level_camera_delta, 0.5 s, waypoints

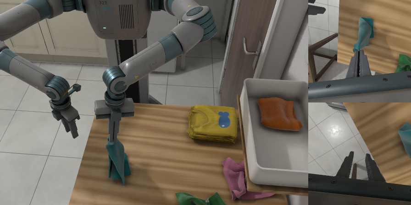R -356 1055 805, 1 100 0, 72 -1 -69, 36. L -160 936 686, -13 98 -15, 96 16 24, 3. Base. Camera 1184, -1 74 68, 100 1 0

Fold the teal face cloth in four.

R505497541501543500500 L455419462495471514498 B500500500
